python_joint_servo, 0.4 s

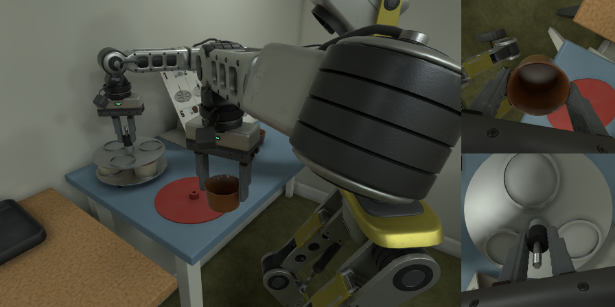R joints 93 17 -88 50 -90 94 -61, 591 -155 107, -1 -1 -100, 100 6 -1, 23. L joints 127 52 -110 130 -67 84 -43, 314 177 163, 0 0 -100, 90 -44 0, 66. Torso joints 349. Base. Camera 300 624 463, 0 -89 -46, -100 0 0
right.servo_j([1.618, 0.299, -1.537, 0.865, -1.568, 1.648, -1.063])
right.gripper.move(0.023)
left.servo_j([2.211, 0.913, -1.920, 2.275, -1.169, 1.463, -0.759])
left.gripper.move(0.066)
torso.move(0.349)
base.move(0.000, 0.000, 0.000)

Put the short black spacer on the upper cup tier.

right.servo_j([1.618, 0.300, -1.537, 0.866, -1.568, 1.648, -1.063])
right.gripper.move(0.056)
left.gripper.move(0.062)
